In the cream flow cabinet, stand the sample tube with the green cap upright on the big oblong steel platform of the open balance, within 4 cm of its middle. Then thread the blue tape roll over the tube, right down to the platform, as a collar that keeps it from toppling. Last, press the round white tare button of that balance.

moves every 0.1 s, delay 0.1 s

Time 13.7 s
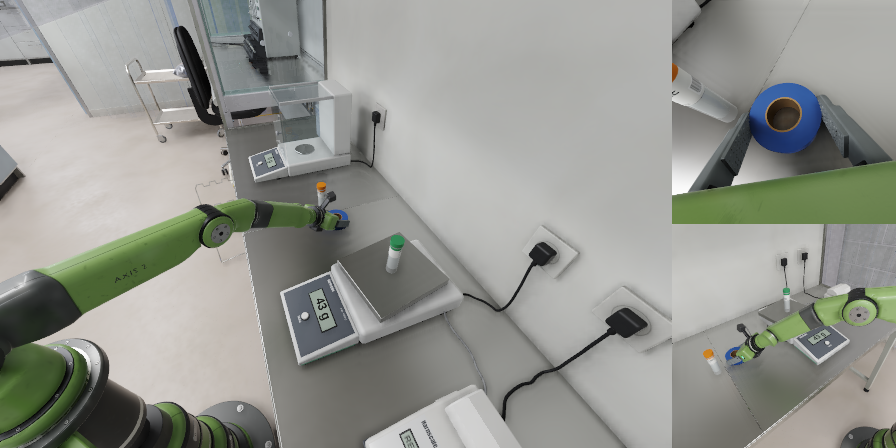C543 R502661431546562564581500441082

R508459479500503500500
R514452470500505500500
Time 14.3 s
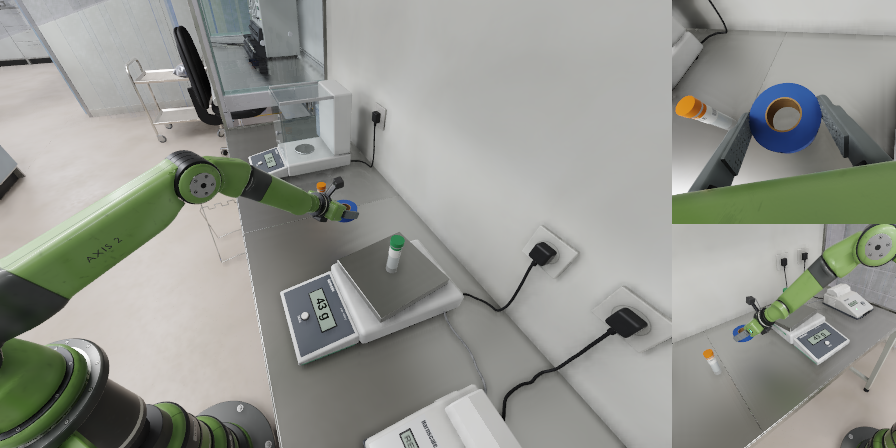C543 R510637414552562559575500434082

R524456456500507500500
R525458455500508500500
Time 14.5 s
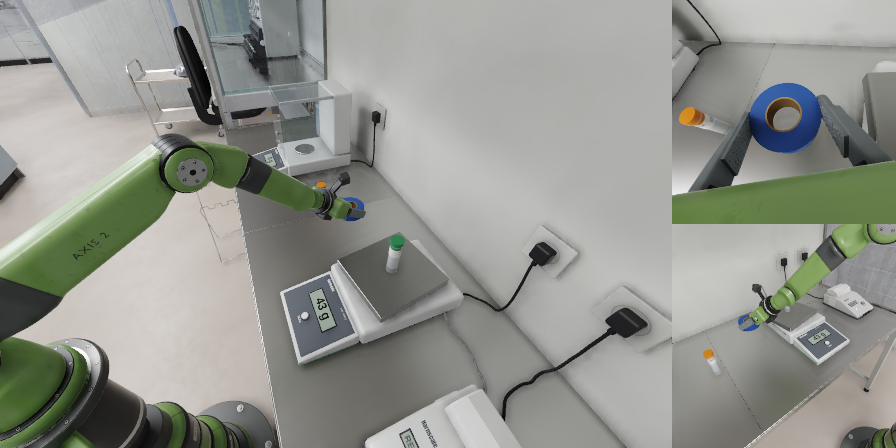C543 R515629406555562557572500430082

R526461453500509500500
R527464451500509500500
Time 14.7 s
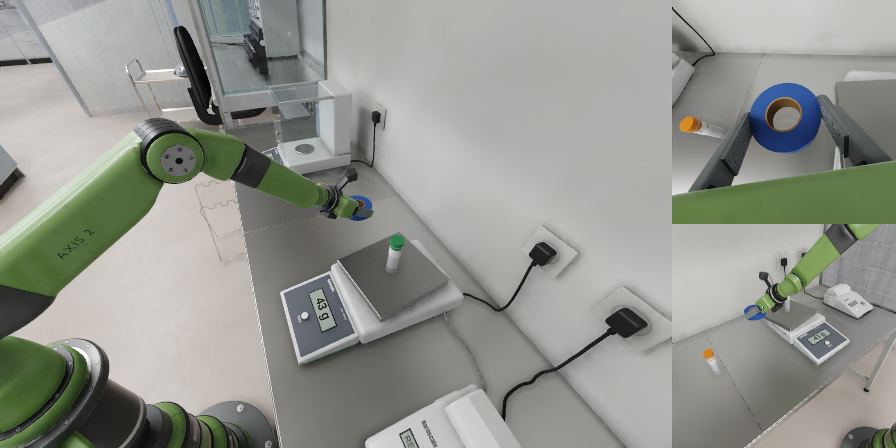C543 R520622397558562553568500427082

R528467450500510500500
R529471447500510500500
